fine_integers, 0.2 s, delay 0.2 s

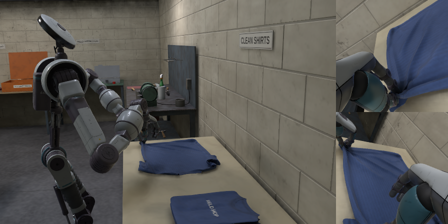R 486 -191 187, -1 0 -100, 91 42 -1, 61, tips 21 17 153, 30 98 155, 6 99 154. L 599 203 32, 7 0 -100, -98 18 -7, 0, tips 23 -51 152, 34 -68 155, 5 -63 153. Base. Camera -311 -1977 774, 45 87 -22, 88 -47 -3
48631,-19068,18677,-16806,-26431,31,6061,2124,1745,15341,3023,9839,15462,588,9852,15430,59887,20306,3245,-19807,23672,-793,0,2270,-5141,15188,3419,-6787,15491,547,-6331,15308,0,0,0

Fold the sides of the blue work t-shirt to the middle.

48623,-19042,18676,-16811,-26438,60,6082,2117,1701,15311,3019,9853,15463,592,9855,15426,57561,22499,3146,-20789,22819,-791,0,2549,-8133,13777,2907,-4528,14421,642,-5521,14907,600,2431,-743
